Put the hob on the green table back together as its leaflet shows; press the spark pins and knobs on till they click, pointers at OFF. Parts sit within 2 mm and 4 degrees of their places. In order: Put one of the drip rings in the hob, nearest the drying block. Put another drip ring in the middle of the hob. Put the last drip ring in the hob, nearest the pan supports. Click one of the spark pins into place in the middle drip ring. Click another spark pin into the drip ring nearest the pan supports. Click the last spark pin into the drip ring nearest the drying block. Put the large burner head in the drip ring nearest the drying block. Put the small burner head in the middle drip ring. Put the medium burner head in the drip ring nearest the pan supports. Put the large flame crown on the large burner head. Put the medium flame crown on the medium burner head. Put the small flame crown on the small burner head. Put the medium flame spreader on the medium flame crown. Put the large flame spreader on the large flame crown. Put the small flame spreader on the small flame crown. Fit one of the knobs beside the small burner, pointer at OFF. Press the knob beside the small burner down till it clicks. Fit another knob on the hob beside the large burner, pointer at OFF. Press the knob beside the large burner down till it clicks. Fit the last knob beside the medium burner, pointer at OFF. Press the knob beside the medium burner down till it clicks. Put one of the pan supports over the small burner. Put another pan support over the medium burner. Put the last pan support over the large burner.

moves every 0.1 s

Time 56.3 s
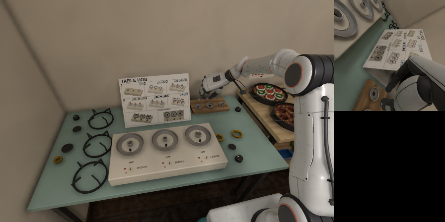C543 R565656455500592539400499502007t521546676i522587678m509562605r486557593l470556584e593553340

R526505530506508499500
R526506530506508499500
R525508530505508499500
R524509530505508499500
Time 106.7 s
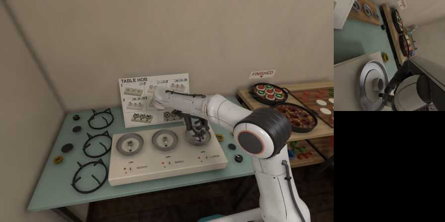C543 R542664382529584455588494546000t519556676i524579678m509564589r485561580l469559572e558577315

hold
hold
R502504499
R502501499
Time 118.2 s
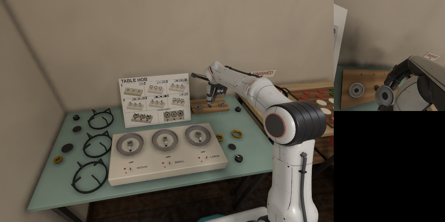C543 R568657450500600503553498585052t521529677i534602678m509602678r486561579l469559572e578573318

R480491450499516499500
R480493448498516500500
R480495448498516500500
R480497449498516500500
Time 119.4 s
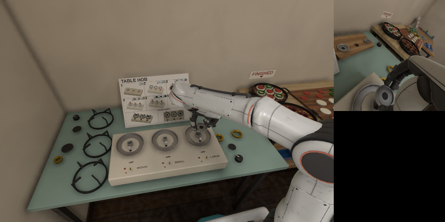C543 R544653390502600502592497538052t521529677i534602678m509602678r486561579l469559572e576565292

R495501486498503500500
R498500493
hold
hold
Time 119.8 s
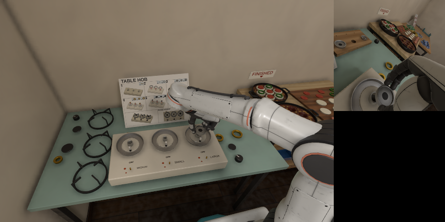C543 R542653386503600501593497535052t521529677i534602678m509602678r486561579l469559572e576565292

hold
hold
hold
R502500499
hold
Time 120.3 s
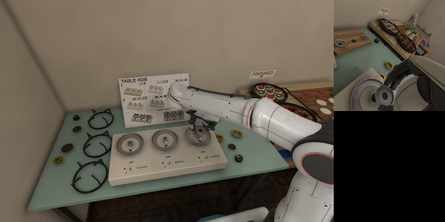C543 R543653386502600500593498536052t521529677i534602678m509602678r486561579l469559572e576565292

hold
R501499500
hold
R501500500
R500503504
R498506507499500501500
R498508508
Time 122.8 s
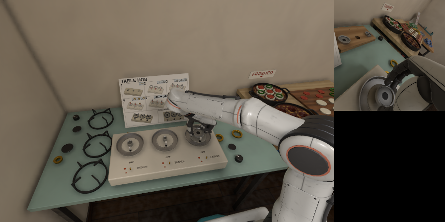C543 R541662390502600499593499536057t521526677i534605678m509604678r486561579l469559572e573566296

Rt500495500i500507500m500508500l501496504
Rr500497508l501498507
Rr500498506l501499505
Rl501500503
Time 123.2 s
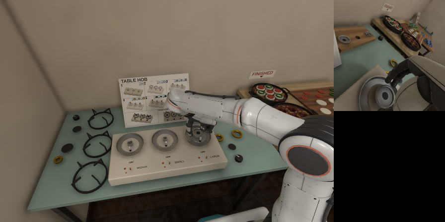C543 R541662390502600499593499536069t521521677i534612678m509612678r486558587l469556579e573566296

Rr500500503l500500502
Rl500500502
Rt500502500i500498500m500498500r500499506l501500505
R501494500t501504499m500497499
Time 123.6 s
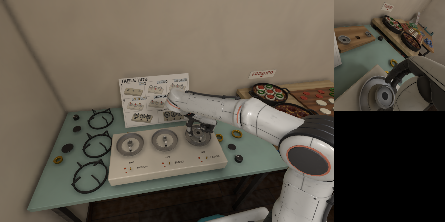C543 R541662390502600499593499536067t521522677i534611678m509611678r486557592l470556583e573566296

R502487500t500501500m500498500
R506483506500498500500t500501500m500499500
R512485515500496500500
R519489526500495500500i500499500
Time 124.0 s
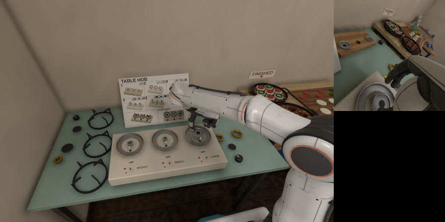C543 R545655394502600499592499539065t521524677i534610678m509610678r486557594l470556585e574566296

R525493534500493500500
R528497539501492500500
R529499540501491500500
R530500541501490500500
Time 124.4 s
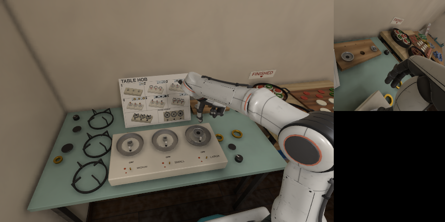C543 R556655411501600498586500551064t521524677i534609678m509610678r486557594l470556585e575567301

R531501542502489500500
R530502542502489500500
R530502542502489500500
R530503542502489500500
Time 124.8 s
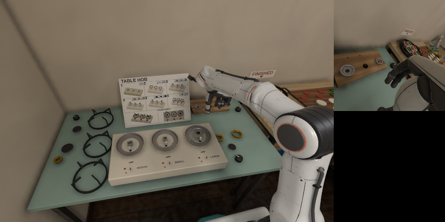C543 R569656430501600499577500564064t521524677i534609678m509610678r486557594l470556585e577569308

R530504542502489500500
R530505542502489500500
R530505542502489500500
R529507541502489500500
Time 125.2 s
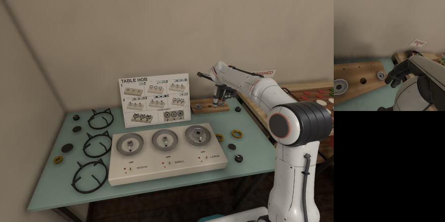C543 R582658448501600499565500576064t521524677i534609678m509610678r486557594l470556585e580573319

R529509540503490500500
R528512539503491500500
R526514536502491500500
R521517530502493500500
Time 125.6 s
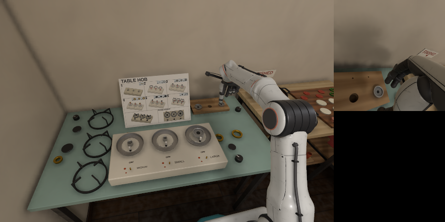C543 R593664465501600499553500585064t521524677i534609678m509610678r486557594l470556585e585581331

R516520522502495500500
R509519513502496500500
R504517506502497500500
R501511501
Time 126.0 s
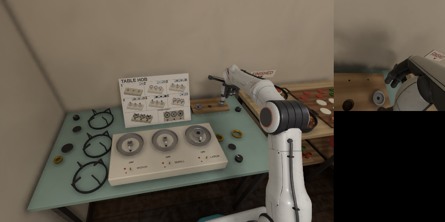C543 R597672470501600500549499587064t521524677i534609678m509610678r486557594l470556585e587586337

hold
hold
hold
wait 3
R499499499
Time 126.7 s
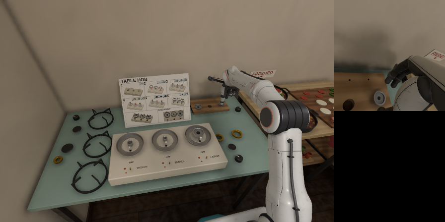C543 R597673470501600501549498587064t521524677i534609678m509610678r486557594l470556585e587586337

hold
hold
hold
Rt500504500i500495500m500495500
Rt500505500i500494500m500494500
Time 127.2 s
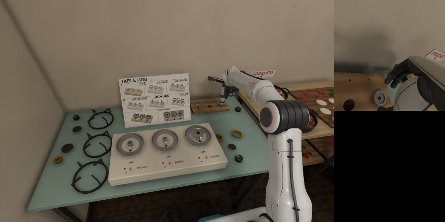C543 R596673470501600501549498587059t521526677i534606678m509607678r486557594l470556585e587586337

hold
Rt500503499i499497499m500498499
Rt500499500i500500499m500499500
Rt500501500i500499500m500498500
Rt500508499i500496500m500496499r500501497l500500497
Rt500501500i500501500m500501500r500500499l500500499
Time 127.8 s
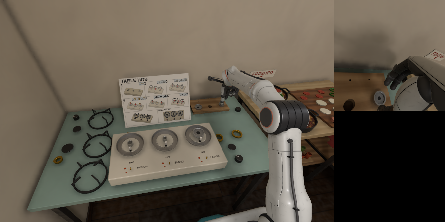C543 R596673470501600501549498587049t521531676i534601678m509601678r486557593l470556584e587586337

Ri500502500m500502500r500500501l500500501
hold
hold
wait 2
R499504500
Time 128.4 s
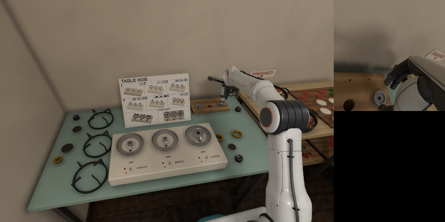C543 R596673470501600501549498587052t521530676i534603678m509603678r486557594l470556585e587586337

R499509500500499500500
R499515500
R499516500
R499514499
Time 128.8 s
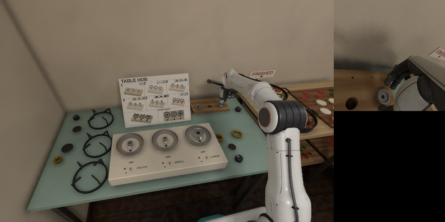C543 R596679471501600501548499588052t521530676i534603678m509603678r486557594l470556585e587587338

R500509499
R501504499
hold
hold
R500501499t500503500i500498500m500498500
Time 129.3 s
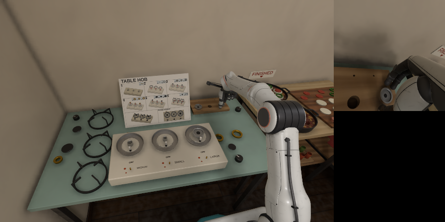C543 R596681471501600501548499588052t521530676i534603678m509603678r486557594l470556585e587588339

Rt500505500i500496500m500496500
Ri500496500m500496500
Rt500505500i500496500m500496500
Rt500505500i500496500m500496500
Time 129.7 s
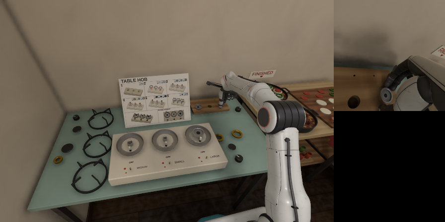C543 R596681471501600501548499588044t521533677i534597678m509598678r486557594l470556585e587588339

Ri500496500m500496500
Rt500505500i500496500m500496500
Rt500506500i500496500m500496500
Rt500506500i500496500m500495500
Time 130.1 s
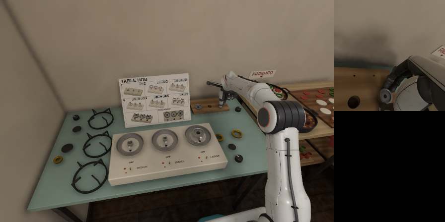C543 R596681471501600501548499588036t521535677i534593678m509593678r486557594l470556585e587588339

Rt500502499i500495500m499500500
Rt501506499i500499500m500499500
Rt501511498i499498499m500497499r500500497l501500497
R501501499t501516497i499496498m500495498r500500496
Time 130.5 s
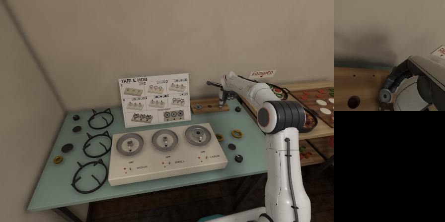C543 R596681471501600501548499588035t521536677i534592678m509593678r486557592l470556583e587588339

Rm500495498r500500496l501501496
Ri499494499m500494498r500500496l501501496
Rr500500496
Rr500501496l500501497
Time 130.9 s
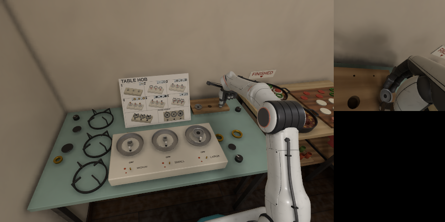C543 R596681471501600501548499588034t521537677i534592678m509592678r486557587l470557578e587588339

Ri499494498r500501496l500501497
hold
Rr499501496l500501497
hold
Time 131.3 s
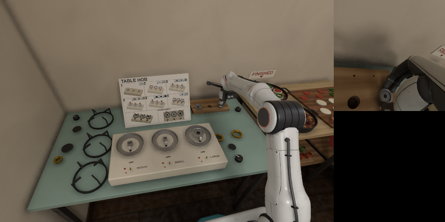C543 R596681471501600501548499588034t521537677i534592678m509592678r486558582l469558575e587588339

Rr499501497l500501497
hold
R501500499r500502499
R500494499
R500485499
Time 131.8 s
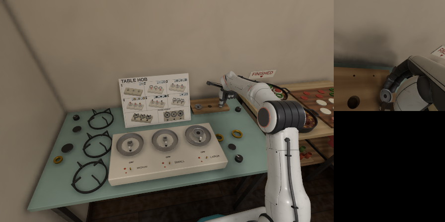C543 R596680471501600501548499588033t521537677i534592678m509592678r486560580l469559572e587588339

R499474498501497500500
R497467496500493500500
R489464489500489500500
R479464481500485500500
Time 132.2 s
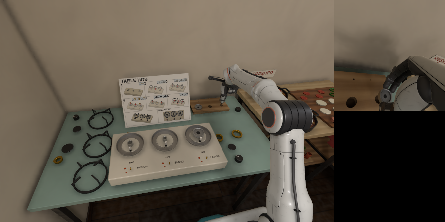C543 R594668469501600501539498592033t521537677i534592678m509593678r486560580l469559572e587583334

R471470474500483500500
R468478471500482501500
R467486470499481501500
R467490471499481501500
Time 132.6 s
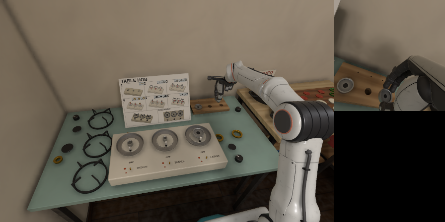C543 R580658457501600502513498599033t521537677i534592678m509593678r486560580l469559572e586574321

R467493471499481501500
R469494471499481501500
R469495472499481501500t503514497m499493498r499501499
R469496473499481501500
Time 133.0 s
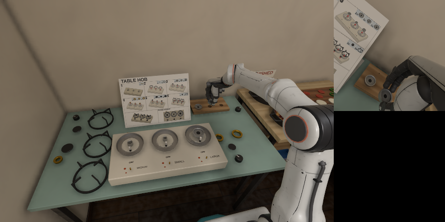C543 R566655445501600502485498599033t521537677i534592678m509592678r486560580l469559572e585569311

R470497473499481501500
R471497473499481501500
R470497473499482501500t501512497i499492498
R470498473499482502500
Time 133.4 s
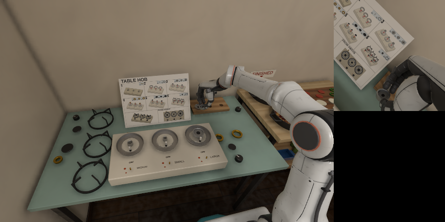C543 R553654434501600503458498591018t523547675i533587676m508588677r485561580l469559572e585567304

R470499473498481501500t499505499i500498500m501498499
R470499473498481501500m501499500
R476499478499485501500t499494503i501501502m501499502r501496514l501496512
R489500488499492501500t499496503m500499502
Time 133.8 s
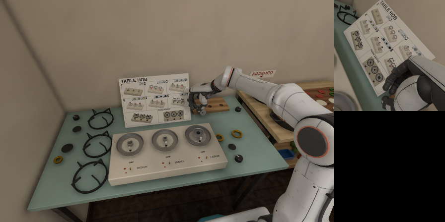C543 R541653424500600502436498577014t522550675i533585677m509585677r486559583l469557575e584566301

Rt499499502i501498501m500497501l501498509
R501500500t500504500i500495500m500495500
Rt500505500i500495500m500495500
R501499499500500500500t500505500i500495500m500495500
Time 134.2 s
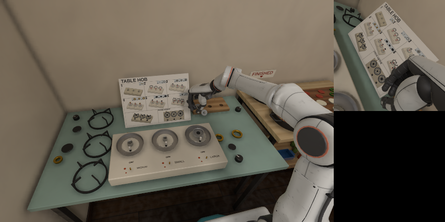C543 R540653423499600501434499576009t521551676i534581678m509580678r486557593l470555584e584566301

Rt500504500i500495500m500495500
Rt500504500i500495500m500495500
Rt500503500m500496500
Rt499493502i500510503m499493495
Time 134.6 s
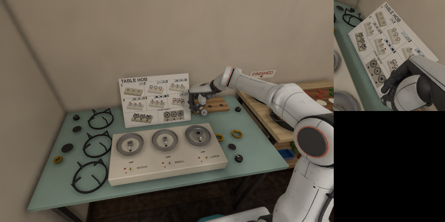C543 R541653423499600501434499575000t522556677i534576678m509574678r486557593l470555584e584566301

Rt499471504i500534505m498483476
Rt500455503i494553502m499482450
Rt502451499i492549497m501495441
Rt501457495i493533495m502504462
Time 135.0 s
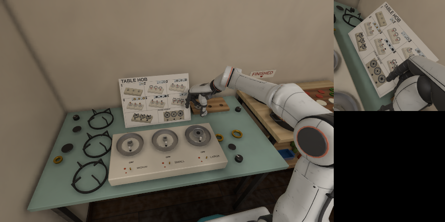C543 R541653423499600501434499575061t521510680i529630682m508555623r486557593l470555584e584566301

Rt500474495i493519495
Rm500503495
Rm500502496
hold
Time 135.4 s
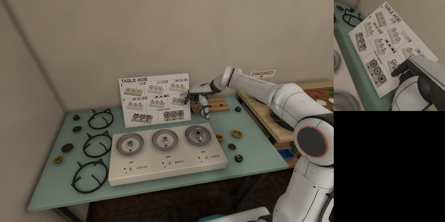C543 R541653423499600501434499575099t522485675i522648676m509561606r486557593l470555584e584566301

R500498499t500503501i499491502
R500494499t500508502i499485502
R501488499t500511501i500484501
R501482499t500512500i500489499
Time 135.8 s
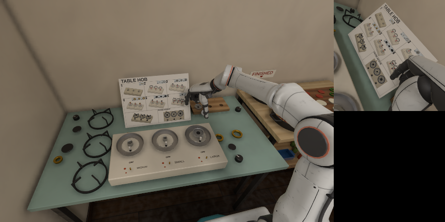C543 R540651423499600501434499575083t522493677i521632678m509561606r486557593l470555584e584566301

R501477499t500510500i500490500
R500473499t500510500i500488500
R502470501500499500500t500511500i500487500
R508473508500494500500t500510500i500488500
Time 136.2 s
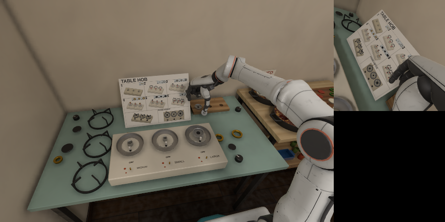C543 R541640423499600502434498575061t522507677i522617678m509561606r486557593l470555584e584565299

R515480516500489500500t500510500i500488500
R519491522499487500500t500510500i500495500
R520500524499486500500t500510500i500495500
R520506523499486500500t500510500
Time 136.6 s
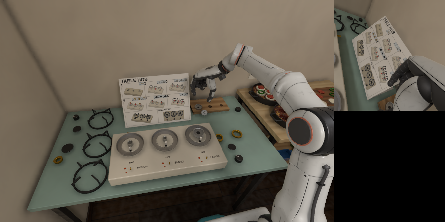C543 R548635432500600501421499561043t522520677i522607678m509561606r486557593l470555584e586569312

R519508521500486500500t499500500i500498500
R518510520500486500500t500504499i501492499m500500498r500501499l500501499
R517512518500486500500t500503500i500499500m500501500r499500500l500500501
R515514516499486500500t500506500l500500501
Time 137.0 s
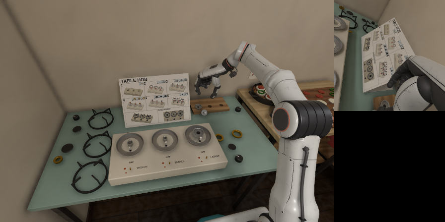C543 R555639441500600501410499543034t522526676i522601678m509562604r486557593l470556584e588578327

R513516515499486500500t500507499i500496499m500500499r500500499l500500499
R511520513500486500500t500502500i500501500m500500501r500500501l501500500
R509522511500486500500m500500501r500500501
R508524508500486500500
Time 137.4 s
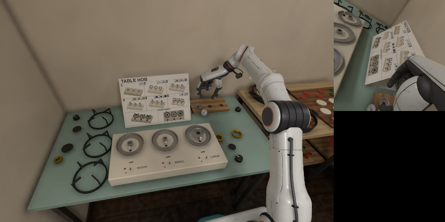C543 R560648447499600501402499522032t522529677i522603678m509562605r486557594l470555585e591590341

R507526507499487500500i499501500
R505526505499487500500
R503527503500487500500
R502526501500488499500
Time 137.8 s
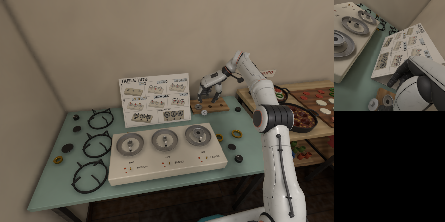C543 R562660450499600500400499502033t522529677i521604678m509562606r486557594l470555585e592602351

R501524500500489499500
R500521500500491500500
R500518500500493500500
R500514499499495500500
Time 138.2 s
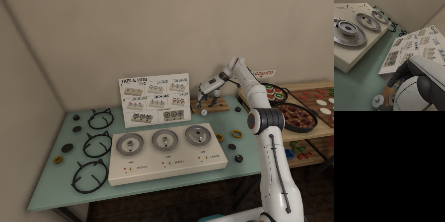C543 R563669450499600501401500487033t522529677i521604678m509562606r486557594l470555585e592610356

R500511499499496500500
hold
hold
hold
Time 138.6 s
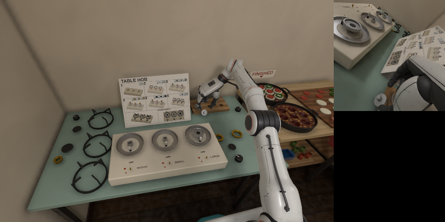C543 R563672450499600500401499484033t522529677i521604678m509562606r486557594l470555585e592614357

hold
R501500499
hold
R501500499
R501500499
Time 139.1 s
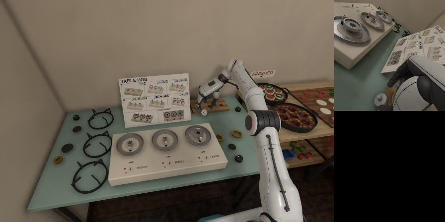C543 R563673450499600500401499484033t522529677i521604678m509562606r486557594l470555585e592614358

hold
hold
R500500499
R500506500
